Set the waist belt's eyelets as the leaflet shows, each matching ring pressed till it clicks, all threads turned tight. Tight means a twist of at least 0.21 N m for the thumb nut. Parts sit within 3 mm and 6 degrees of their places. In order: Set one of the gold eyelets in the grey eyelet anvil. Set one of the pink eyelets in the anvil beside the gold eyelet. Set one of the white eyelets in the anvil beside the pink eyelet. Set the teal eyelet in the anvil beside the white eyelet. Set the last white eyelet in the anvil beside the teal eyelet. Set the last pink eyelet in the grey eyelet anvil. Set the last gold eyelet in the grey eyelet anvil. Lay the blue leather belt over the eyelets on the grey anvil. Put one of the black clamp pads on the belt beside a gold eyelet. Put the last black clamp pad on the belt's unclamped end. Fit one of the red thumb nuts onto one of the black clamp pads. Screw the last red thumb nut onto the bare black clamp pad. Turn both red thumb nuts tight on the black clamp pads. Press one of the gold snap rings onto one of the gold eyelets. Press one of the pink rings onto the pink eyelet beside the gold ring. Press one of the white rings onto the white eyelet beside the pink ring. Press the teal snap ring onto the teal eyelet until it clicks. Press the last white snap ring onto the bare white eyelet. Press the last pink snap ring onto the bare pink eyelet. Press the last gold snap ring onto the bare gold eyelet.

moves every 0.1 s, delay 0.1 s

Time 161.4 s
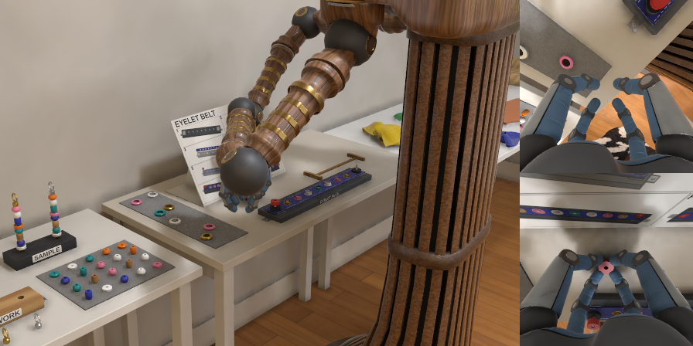C523 R492732767500600500600500505024t500477678i522500678m500521678r478500679e541599834 L487709701500600501577499564042t500531679i530500678m501470679r470500679e491641597

Rr516500491
hold
hold
R502491500
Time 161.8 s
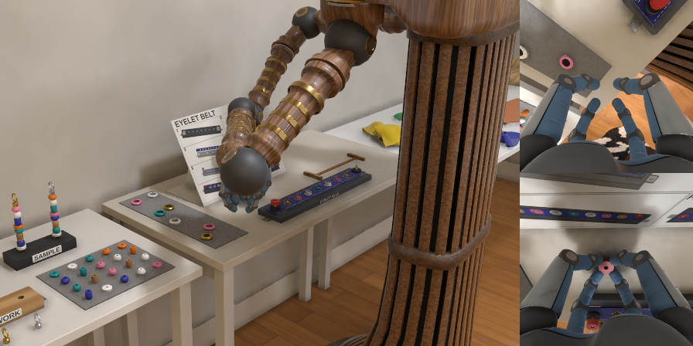C523 R492732767500600500600500505024t500477678i522500678m500521678r479500678e541599834 L487709701500600501577499564042t500531679i530500678m501470679r470500679e491641597

R502482500e500486503
R504475502e501481505
R509472505e505480509
R522475511500498500500e512480516
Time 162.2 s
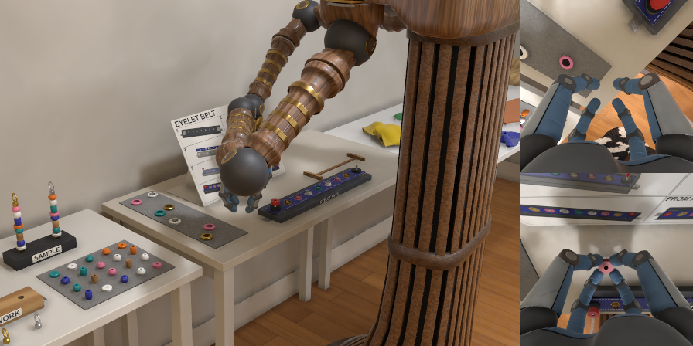C523 R493723767500600500600500505024t500477678i522500678m500521678r479500678e542593836 L487709701500600501577499564042t500531679i530500678m501470679r470500679e491641597

R534481518500497500500e519481522
R542489523500497500500e524486525
R545496525500497500500e526490525
R547500525499497499500e528492525
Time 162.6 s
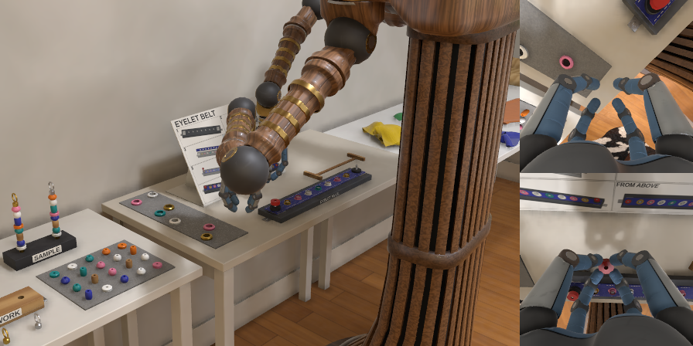C523 R508717776499600501600501509024t500477678i522500678m500521678r479500678e550584845 L487709701500600501577499564042t500531679i530500678m501470679r470500679e491640597

R547500524500497499500e529492524
R546499524500497499500e530493522
R546500525500497499500e534495523
R547501525500497500500e545506528
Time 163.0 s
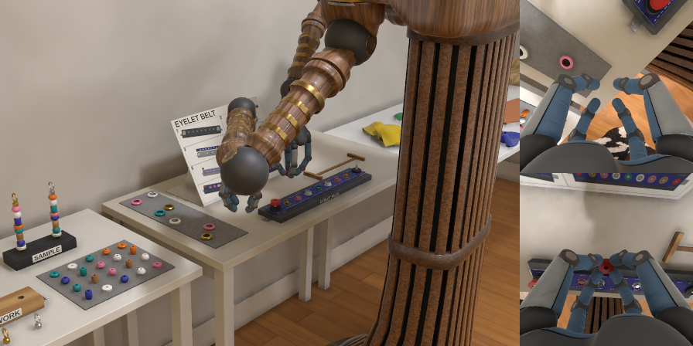C523 R528716786500600500599500514024t500477678i522500678m500521678r479500678e564581857 L487709701500600501577499564042t500531679i530500678m501470679r470500679e491641596

R547500525500497500500e548505526
R547500525500497499500e542496520
R546500524500497499500
R546500525500497500500
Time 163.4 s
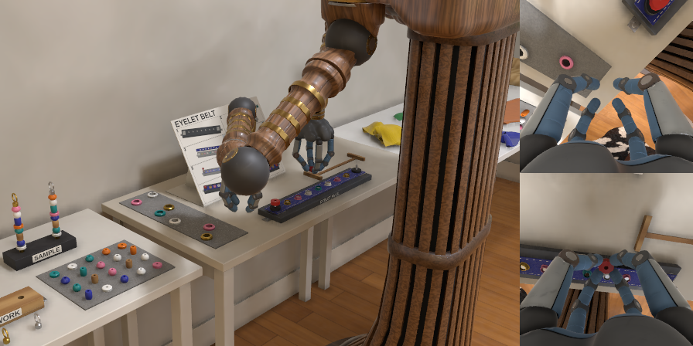C523 R549717797500600500598501518024t500477678i522500678m500521678r479500678e584581868 L487709701500600501577499564042t500531679i530500678m501470679r470500679e491641596

R546500525501497500500
R546500524501497499500
R545500524500498499500t500510495i486501493m499486493e543488508
R541500522500498499500e549493508
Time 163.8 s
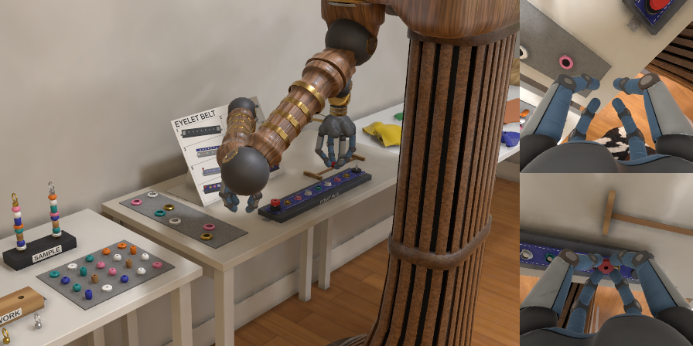C523 R569717808500600500597500523024t500477678i522500678m500521678r479500678e603575873 L487709701500600501577499564042t500531679i530500678m501470679r470500679e491641596

R536500520500498499500e554499506
R530500515500498500500e551503503
R524500512e543502501
R517500509501499500500e529503499
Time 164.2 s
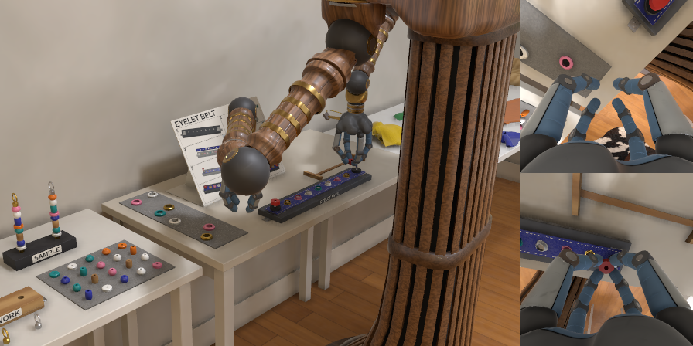C523 R583717816500600500597500526024t500478678i522500678m500521678r479500678e628574876 L487709701500600501577499564042t500531679i530500678m501470679r470500679e491641597

R511500505e519503499
R505499502e509502499
hold
hold
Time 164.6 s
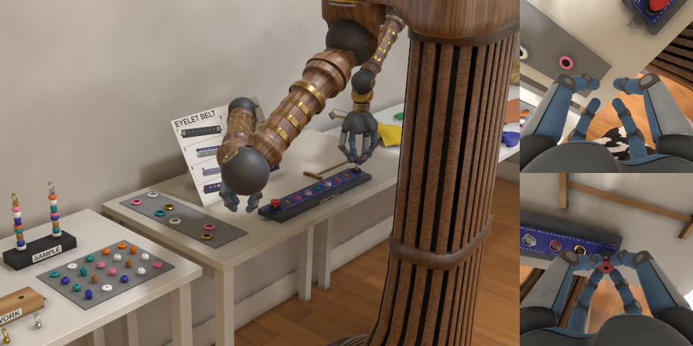C523 R588717819500600500596500526024t500478678i522500678m500521678r479500678e638575875 L487709701500600501577499564042t500531679i530500678m501470679r470500679e491641597

R501500499
hold
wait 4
R500500499
hold
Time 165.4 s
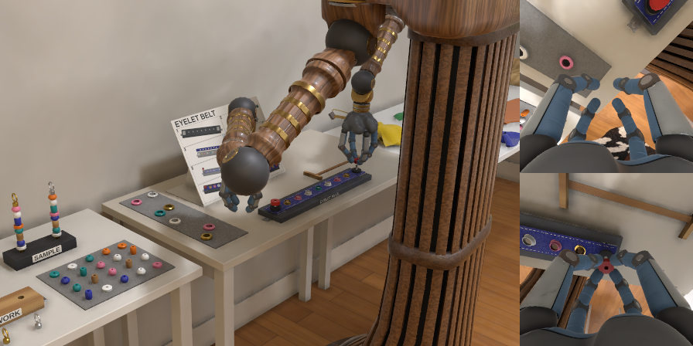C523 R588717819500600500596500526024t500478678i522500678m500521678r479500678e638576875 L487709701500600501577499564042t500531679i530500678m501470679r470500679e491641597

R500499499
hold
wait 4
R501501499
R501503499499499500500
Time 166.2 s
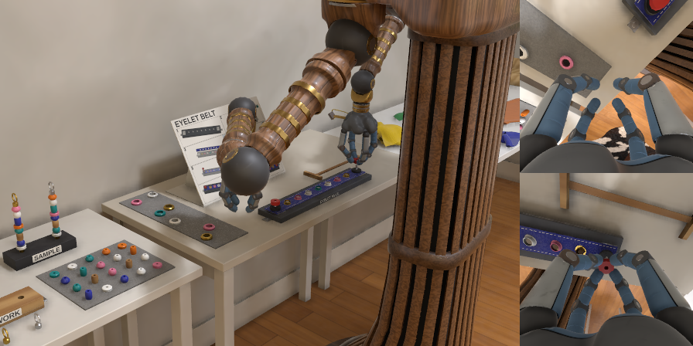C523 R588717818500600500596500526024t500478678i522500678m500521678r479500678e638576876 L487709701500600501577499564042t500531679i530500678m501470679r470500679e491641597

R501504500e499505499
R500505500500500500500e503509500
R500505499e503510500
R501504499e502507500
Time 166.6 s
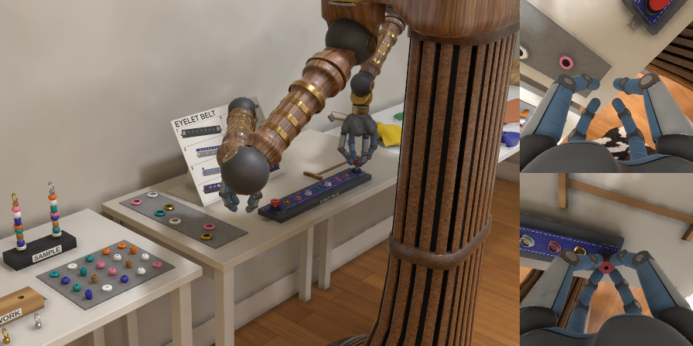C523 R587719818500600500596500527024t500478678i522500678m500521678r479500678e638578876 L487709701500600501577499564042t500531679i530500678m501470679r470500679e491641597

R501504499e501506500
R501504499e501506500
R501505499e503508500
R501505500e504507500
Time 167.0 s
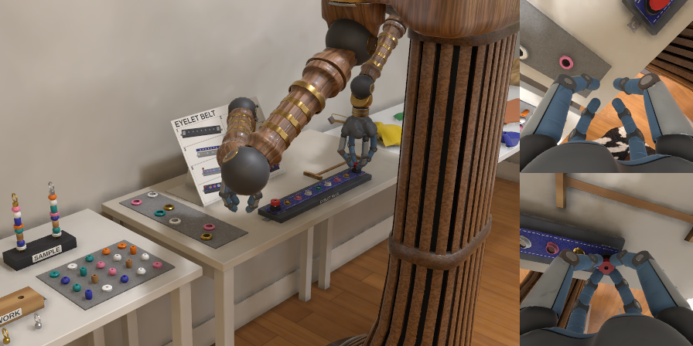C523 R588722818500600500596500527024t500478678i522500678m500521678r479500678e640581876 L487709701500600501577499564042t500531679i530500678m501470679r470500679e491641597

R500503499e500505500
R501500499e497500501
hold
R500500499
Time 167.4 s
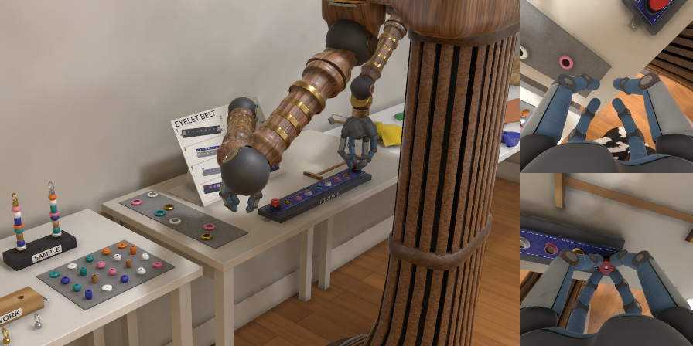C523 R588722819500600500596500527024t500478678i522500678m500521678r479500678e641582875 L487709701500600501577499564042t500531679i530500678m501470679r470500679e491641597

hold
hold
Ri486499493m499485492r515499492
L505501505500501500500
L513503517500502500500
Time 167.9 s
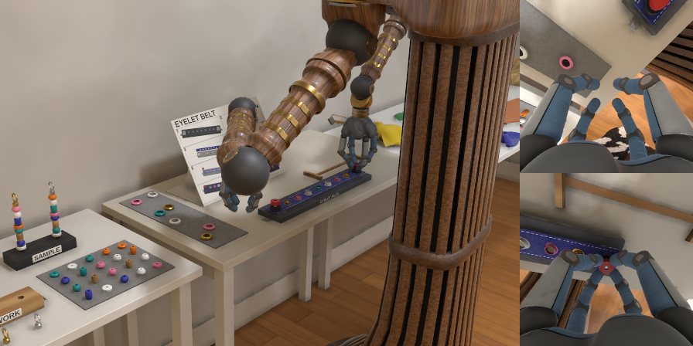C523 R588722818500600500596500527024t500478678i522500678m500521678r479500678e640582875 L487709702500600501577499564042t500531679i530500678m501470679r470500679e491641597

L520505529500504500500
L526506537500506500500
L530506541500506501500e482523548
L531506542500506501500e485523552
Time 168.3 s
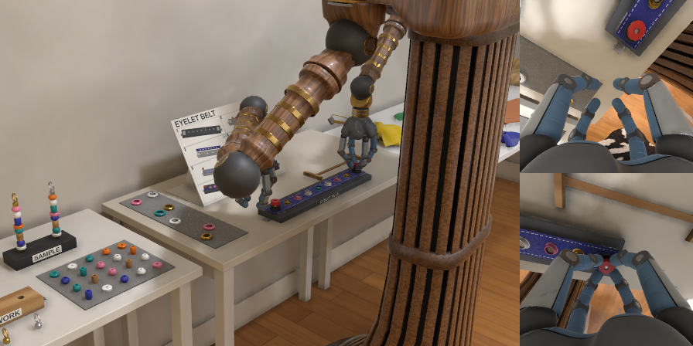C523 R588722819500600500596500527024t500478678i522500678m500521678r479500678e640582875 L496711715500600500581499558042t500531679i530500678m501470679r470500679e486649609

L529507540500506500500e490523551
L526506536500506500500e494520546
L522505529501505500500e498515537
L515503520e500510526
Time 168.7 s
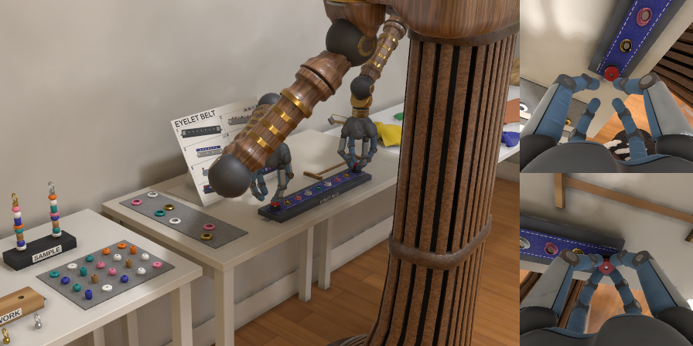C523 R588722819500600500596500527024t500478678i522500678m500521678r479500678e640582875 L509714733500600500586500551042t500531679i530500678m501470679r470500679e481659632

L509502511501501500500
L504501504
hold
hold
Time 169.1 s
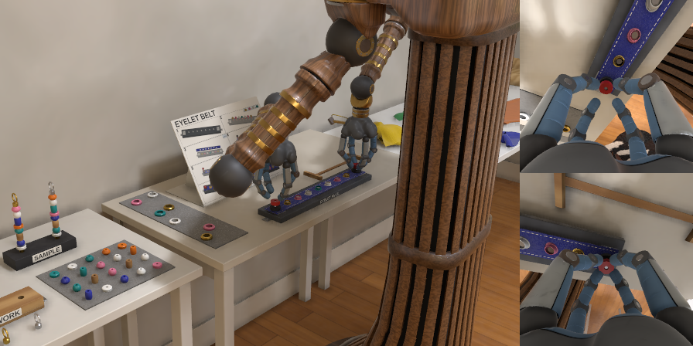C523 R588722819500600500596500527024t500478678i522500678m500521678r479500678e640582875 L512715738500600500587500550042t500531679i530500678m501470679r470500679e481662640

hold
hold
L500504498
L499508497500499500500
L500509498
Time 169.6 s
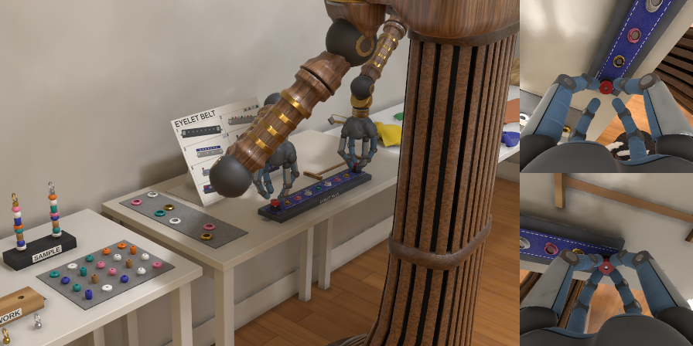C523 R588722819500600500596500527024t500478678i522500678m500521678r479500678e640582875 L512716738500600500587500550042t500531679i530500678m501470679r470500679e481662639

L500509499500499500500
L500509499
L500508499t500498500i498500500m499502500r503500500
L500506499t500495500i496500500m499504500r505500500
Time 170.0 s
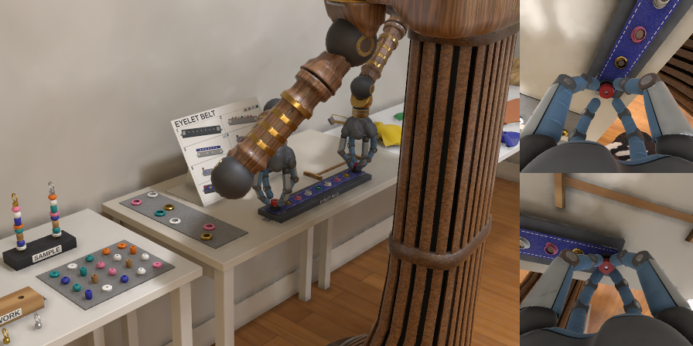C523 R588722819500600500596500527024t500478678i522500678m500521678r479500678e640582875 L512720737500600500586500551042t500531679i530500678m501470679r470500679e482663638

L501503499m500504500
L501501499t500495500i496500500m500505500r505500500
Lt500495500i496500500m500505500r505500500
Lt500495500i496500500m500505500r505500500
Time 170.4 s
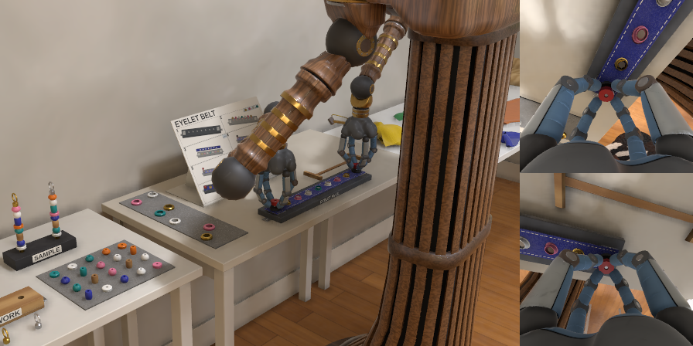C523 R588722819500600500596500527024t500478678i522500678m500521678r479500678e640582875 L512722737500600500586500551032t500526679i526500678m500474679r475500679e483663638

Lt500495500i496500500m500505500r506500500
R500500499500504500500t501510495i485500493m500484492r516500492 L500500499500504500500t500501500i495500500m500500499r500500499
R500500499500523500500 L500500499500523500500t500496497i494500497m500507496r507500496
R500500499500544500500t501511494i484500492m500483491e543533492 L500500499500543500500t500491495i488500493m500513493r514500492e463466510
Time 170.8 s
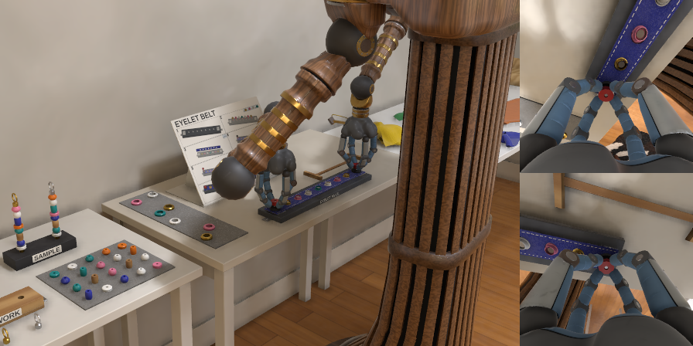C523 R588722819500600500597500525024t500478678i522500678m500521678r479500678e641582875 L512722737500600500587500549027t500523680i523500679m500476680r477500680e482662638

R501500499500553500500 L500500499501552500500t500488494i485501491m501517492r518499491
R501500499500554500500e549545481 L500500499500554500500t500488494i484501491m501517491r519499490
R500500499501554500500 L500499499500554500500
R500500499501554500500 L500499499500554499500e466454523
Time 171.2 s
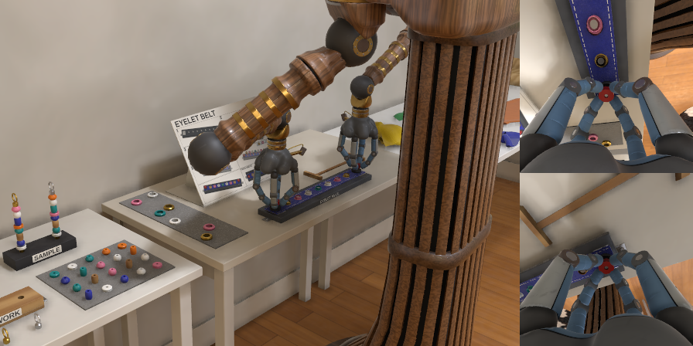C523 R588722818500600499588499452024t500478678i522500678m501521678r479500678e661598870 L512723737499600500597501477024t500522678i522500678m500478678r478500679e466646644

R501500499501554500500 L500499499500554499500
R501500499500554500500e535548467 L500499499500554500500e474454528
R501500499500554500500 L501499499500554500500
R501500499501554500500e525548461 L501499499500554500500e482455531
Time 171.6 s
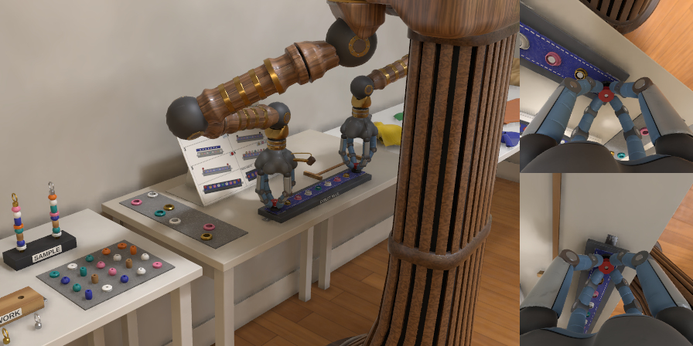C523 R587722818500600499533500406024t500478678i522500678m501521678r479500678e679619857 L512723737500600500557500418024t500522678i522500678m500478678r479500679e453626656

R501500499501553499500 L501499499500553499500
R501500499500553500500e516547456 L501499499500553500500e488456535
R501500499500554500500 L501499499500554500500
R501500499501553499500i484501492m498483491r517498491e507546452 L501499499500553500500
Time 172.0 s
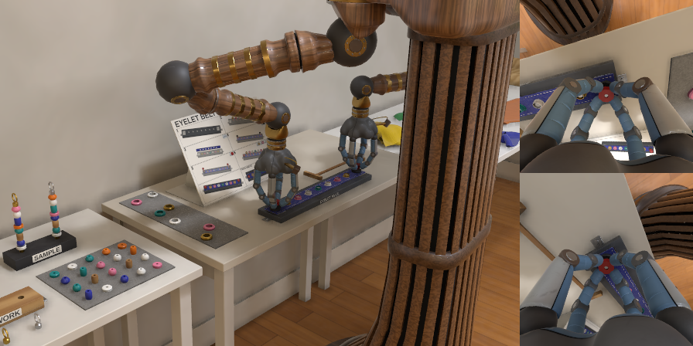C523 R587722819500600499443499418024t500478678i522500678m501521678r479500678e690639838 L512723737500600501468500405024t500522678i522500678m500478678r479500679e446607671

R501500499501550499500e501534462 L501499499500550500500
R501500499500548500500e499515483 L501499498500548500500
R501500499500547500500e498504498 L501499499499547500500
R501500499500547499500e497501502 L501499499499546500500
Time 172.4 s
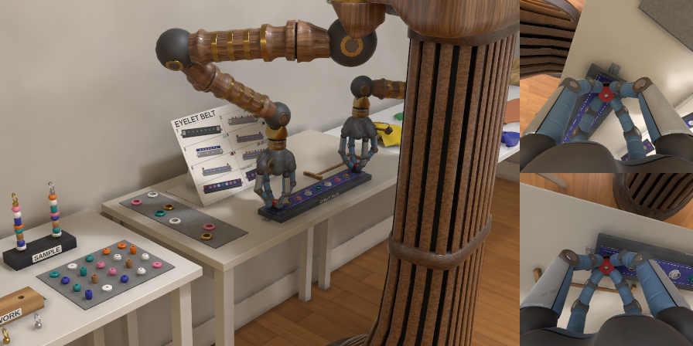C523 R587722819499600499402499483024t500478677i522501678m500521679r478500678e692653822 L512723737500600501410500457024t500522678i522500678m500478678r478500679e445590687

R501500499500547499500e497500503 L501499498500546500500
R501500498500546500500e498499503 L501499498500547500500
R501500498500546500500e499500502 L501499498500547500500e513474533
R501500499500547500500e498500502 L501499498500546500500e507487517
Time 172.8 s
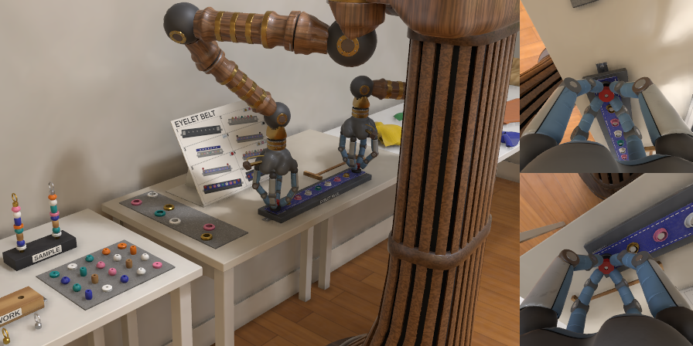C523 R587722819500600500415500553024t500478678i522501678m500521679r479500678e692653822 L512723737500600501404500527024t500522678i522500678m500478678r479500679e450576704

R501500498500547500500e498500502 L500499498500546500500e502496505
R501500498500546500500e498500502 L500499498500546500500e500499501
R501500498500546500500e498500502 L501499498500546500500e500500500
R501500498500546500500e498499502 L501499498500547500500t500488494m499516492e500500500
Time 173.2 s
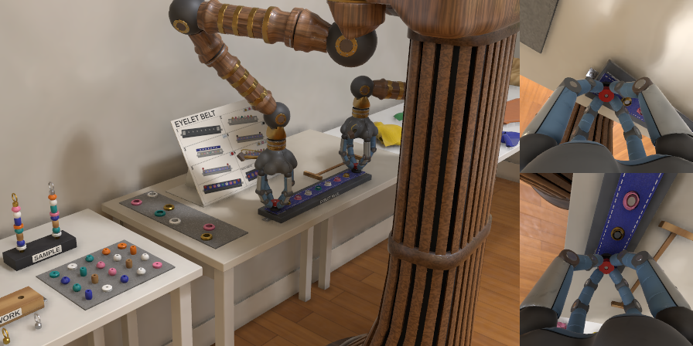C523 R588722819500600500472500596024t500478678i522500678m500521679r479500678e692654822 L512723737500600501446500584024t500522678i522500678m500478678r479500679e451573708

R501500498500547500500e498499502 L500499498500547500500e500500500
R500500499500547500500e498500502 L500499499500546501500e500501500
R500500499500546500500e498500502 L501499499500546501500e500501500
R500500498500544500500e498499503 L500499498500544500500e500500499
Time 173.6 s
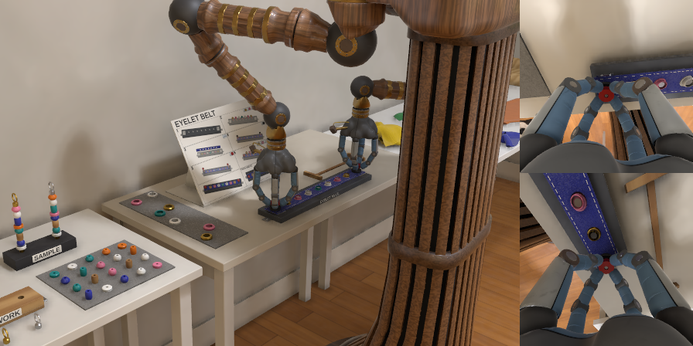C523 R588722819500600500535500594024t500478678i522500678m500521678r479500678e692654822 L512723737500600500507500600024t500522679i522500678m500478678r479500679e451573708

R500500498500528500500e498500502 L500499498500529500500e500499499
R500500499500510500500t501511495m500483491r516500492
hold
Lt500492496i489500494m499511495r512500494
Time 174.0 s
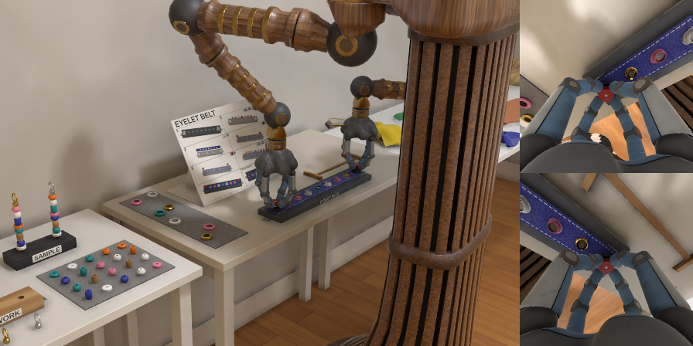C523 R588722819500600500577500564024t500478678i522500678m500521678r479500678e692654822 L512723737500600500556500583024t500522678i522500678m500478678r479500679e451573708

Rt501509496i487500494m500487493r513500493 Lt500493496i490500495m499509495r511500495
R500501499t500503499i495500498m500495498r505500498e498496507 Lt500497498i496500498m500504498r504500498e498502496
R500501499500498500500t500499500i501500500m500501500r499500500e498490515 L500500499500499500500t500501500i500500499m500499500r500500499e496507489
R500501499500487500500t500499500i501500500m500501500r499500500e495478529 L500500499500488500500i501500500r499500500e491517477
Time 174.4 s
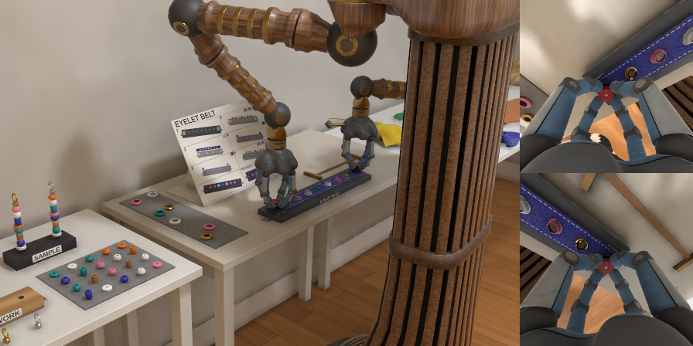C523 R588722819500600500577500563024t500477678i522500679m500521679r478500679e692653823 L512723737500600500555500583025t500522679i523500678m500478678r478500679e451574707

R500501499500475500500t500498500i502500500m500501500r499500500 L500499499501476500500t500501500i501500500m500498500r498500500
R500501499500469500500t500498500i502500500m500502500r498500500e492472533 L500500499501470500500t500502500i502500500m500498500r498500500
R500500499500463500500t500497499i503500499m501502499r498500499 L500500499500464500500t500503500i503499500m500497500r497500500
R500499499500454501500t500499499m501502499 L500500499500456500500
